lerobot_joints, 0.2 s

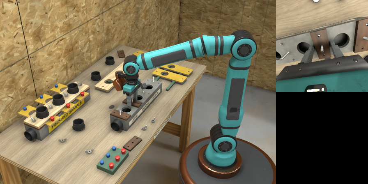R joints -22 -6 114 0 72 26, 547 193 84, -1 0 -100, 8 100 0, 55. Base. Camera -120 1549 1157, 35 -75 -56, -91 -42 -1
{"j1.pos": -21.6, "j2.pos": -5.6, "j3.pos": 113.7, "j4.pos": 0.3, "j5.pos": 72.1, "j6.pos": 25.9, "grip.pos": 50, "forward.pos": 0.0, "left.pos": 0.0, "turn_left.pos": 0.0}

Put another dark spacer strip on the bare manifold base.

{"j1.pos": -21.9, "j2.pos": -6.0, "j3.pos": 111.7, "j4.pos": 0.2, "j5.pos": 74.5, "j6.pos": 25.2, "grip.pos": 50, "forward.pos": 0.0, "left.pos": -0.2, "turn_left.pos": 0.0}
